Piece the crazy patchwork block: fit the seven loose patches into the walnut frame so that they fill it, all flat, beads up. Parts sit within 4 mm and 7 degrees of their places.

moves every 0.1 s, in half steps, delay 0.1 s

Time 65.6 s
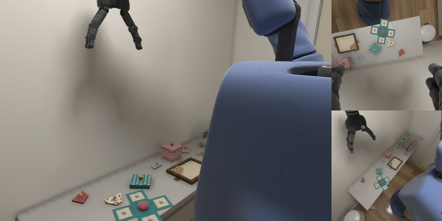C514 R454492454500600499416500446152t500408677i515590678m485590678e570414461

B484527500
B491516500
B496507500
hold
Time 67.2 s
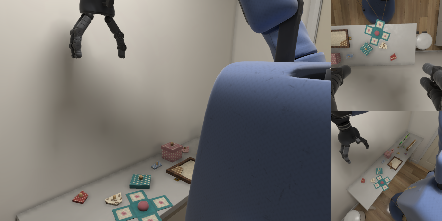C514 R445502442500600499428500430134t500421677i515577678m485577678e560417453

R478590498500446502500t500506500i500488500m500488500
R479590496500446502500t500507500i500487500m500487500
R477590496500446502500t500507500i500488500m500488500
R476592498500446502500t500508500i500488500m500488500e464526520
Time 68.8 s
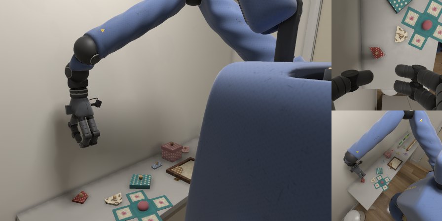C514 R424585443500600499576499435033t500467659i515523660m485523660e524445465

R478590498502446502500t500505500e449594550
R480590498502446502500t500503500e450590539
R480584500502450500500t500503499i500499499m500499499e457580529
R484574500502456500500t500504500i500499500m500499500e462578526
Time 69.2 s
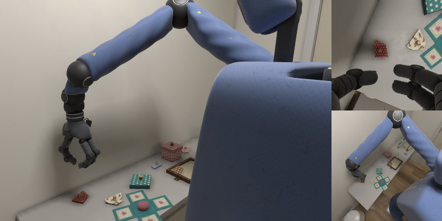C514 R419606443500600500596500471024t500474659i515520660m485520660e513463474

R488554497500468502500t500502500e474562523
R494530499500482502500t500502499i500498500m500498500e486538516
R498510500502492502500t500501500i500499500m500499500e493520507
Rt500502500i500501500m500501500e498508502
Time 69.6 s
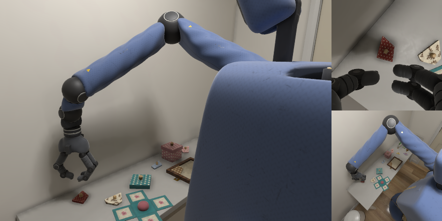C514 R416618444500600500600500495020t500476658i515519660m485519660e507476478

R502498498
hold
hold
hold
R502496498
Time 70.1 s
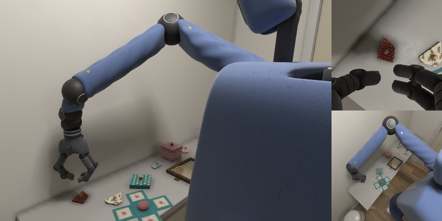C514 R416619444500600500600500496019t500478658i515520660m485520660e507477478

hold
R502496498
R502496498
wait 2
R500504500e497516510
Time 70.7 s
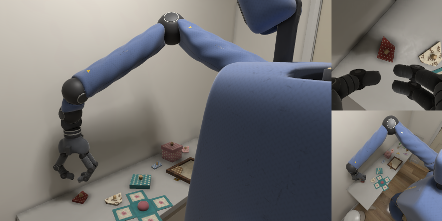C514 R416618443500600500600500496019t500478658i515520660m485520660e507476478

R500514504e496530521
R501528510e493544527
R499540512e491550525
R501552514e489566533
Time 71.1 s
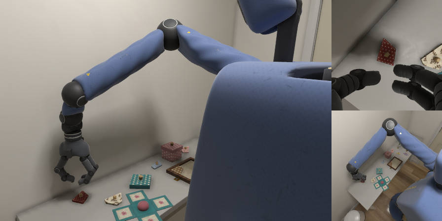C514 R416623445500600500600500496019t500478658i515520660m485520660e506482482

R501556514e489570533
R499552512
R501544506
R502530502e493534509
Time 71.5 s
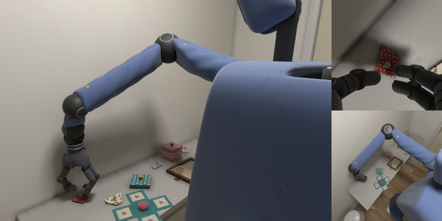C514 R415635448500600500600500496019t500478658i515520660m485520660e504494487

R502518498e497532512
R500506500e499520508
hold
R502498498
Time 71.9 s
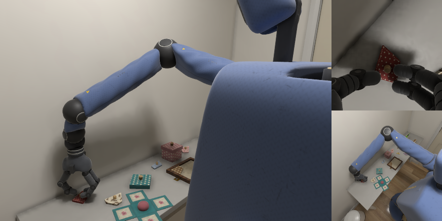C514 R415639449500600500600500496019t500478658i515520660m485520660e503499489

hold
hold
hold
R502500502
R502504504
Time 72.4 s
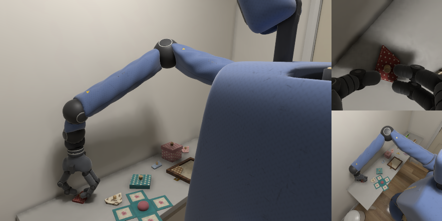C514 R415639448500600500600500496019t500478658i515520660m485520660e503499489

R502506504500498500500
R502506502
R500504498500500500500
R500504498t500502499i500498499m500498499
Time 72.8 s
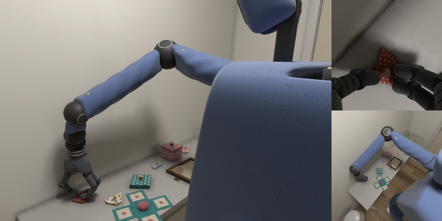C514 R416641449500600500600500497019t500478658i515520660m485520660e503500490

R502504498t500501500i500499500m500499500
R502504498t500502499i500498499m500498499
Ri500499500m500499500
R502502500m500499500e501518510
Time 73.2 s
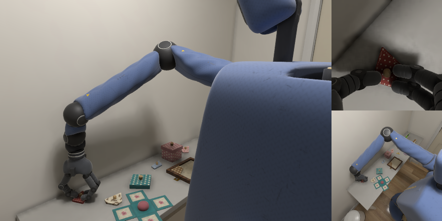C514 R416642449500600500600500497016t500480658i515519659m485519659e502502489

R502502500t500499501i500500501m500500501e502530516
R500502498t500501500i500499500m500499500e501530514
R502502500t500501501i500499500m500499500e501522510
R502498498t500501500e498500498
